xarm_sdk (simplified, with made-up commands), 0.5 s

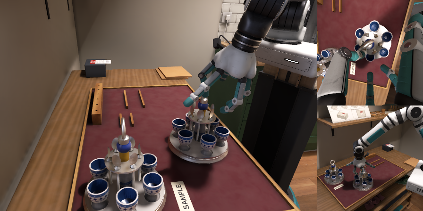R 550 202 188, 12 -23 -97, -45 85 -26, 55, tips 0 -34 146, 112 -36 130, 22 30 147, -21 30 146, -112 -36 130. Base. Camera 937 601 431, -42 -79 -45, -89 45 4
arm.set_servo_cartesian([549.9, 201.9, 188.1, -165.1, -0.2, -152.0])
arm.set_gripper_position(298)
arm.move_thumb(0.0, -33.9, 145.7)
arm.move_index(111.9, -36.3, 130.1)
arm.move_middle(21.9, 29.6, 146.6)
arm.move_ring(-21.4, 29.6, 146.3)
arm.move_little(-111.9, -36.4, 130.1)
base.move(0.0, 0.0, 0.0)

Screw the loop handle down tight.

arm.set_servo_cartesian([521.7, 158.0, 188.2, -165.0, -0.2, -137.3])
arm.set_gripper_position(316)
arm.move_thumb(0.0, -37.9, 146.6)
arm.move_index(112.9, -36.6, 128.9)
arm.move_middle(21.6, 29.2, 146.5)
arm.move_ring(-21.1, 29.4, 146.3)
arm.move_little(-113.3, -36.8, 128.6)
